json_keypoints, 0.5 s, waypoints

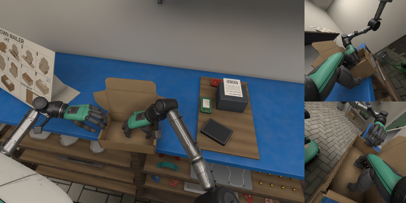R 534 -69 817, 2 1 -100, -4 100 1, 61, tips 14 8 124, 20 83 125, 4 84 125, -13 84 121, -28 87 109. L 512 86 857, 4 -58 -81, -6 81 -58, 42, tips 15 -20 124, 21 -77 126, 3 -77 126, -13 -76 121, -28 -76 109. Base. Camera 117 -210 1513, 65 13 -74, 19 -98 0
{"right": {"points": [531.6, -70.2, 936.8, 535.3, -109.3, 816.4, 531.8, -28.6, 817.2], "thumb": [14.2, 8.0, 123.7], "index": [20.5, 83.3, 125.2], "middle": [4.0, 84.2, 124.9], "ring": [-12.9, 84.4, 121.3], "little": [-27.6, 87.0, 109.1]}, "left": {"points": [506.9, 155.4, 954.6, 510.0, 110.9, 838.9, 513.8, 60.3, 875.3], "thumb": [15.2, -19.8, 124.0], "index": [20.9, -77.1, 125.7], "middle": [3.5, -77.3, 125.5], "ring": [-12.6, -76.0, 121.5], "little": [-27.8, -76.4, 109.2]}, "base": [0.0, 0.0, 0.000]}

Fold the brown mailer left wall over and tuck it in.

{"right": {"points": [532.5, -71.0, 922.7, 535.0, -109.7, 802.5, 531.5, -30.8, 802.9], "thumb": [14.7, 10.1, 124.0], "index": [20.7, 84.0, 125.6], "middle": [3.9, 83.3, 125.2], "ring": [-12.9, 84.6, 121.3], "little": [-27.3, 86.2, 109.2]}, "left": {"points": [509.3, 155.3, 969.4, 511.1, 112.3, 853.0, 515.4, 60.4, 889.6], "thumb": [15.2, -16.6, 123.9], "index": [20.9, -75.2, 124.8], "middle": [4.1, -75.5, 124.7], "ring": [-12.6, -78.3, 121.3], "little": [-27.8, -79.4, 109.2]}, "base": [-0.1, 0.1, 0.000]}
